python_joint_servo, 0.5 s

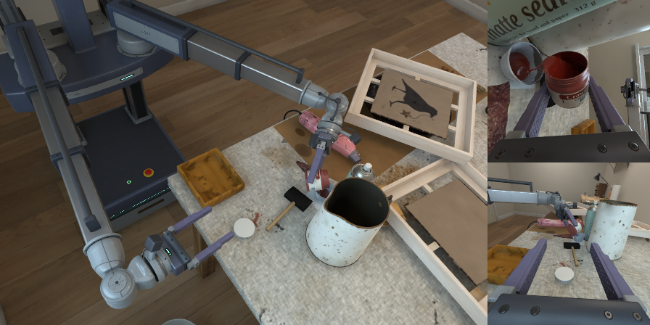R joints 4 224 215 86 -99 89, 867 2 159, -9 99 -7, 100 9 0, 70. L joints 25 174 192 -115 81 -7, 869 318 74, 52 -74 -42, 8 -45 89, 55. Torso joints 447. Camera 1154 -191 873, -45 39 -81, 57 82 8
right.servo_j([0.078, 0.224, 0.215, 1.500, -1.736, 1.557])
right.gripper.move(0.070)
left.servo_j([0.437, 0.174, 0.192, -2.014, 1.413, -0.117])
left.gripper.move(0.055)
torso.move(0.447)

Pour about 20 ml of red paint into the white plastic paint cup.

right.servo_j([0.078, 0.224, 0.215, 1.500, -1.736, 1.556])
left.servo_j([0.436, 0.174, 0.192, -2.011, 1.412, -0.072])
left.gripper.move(0.046)
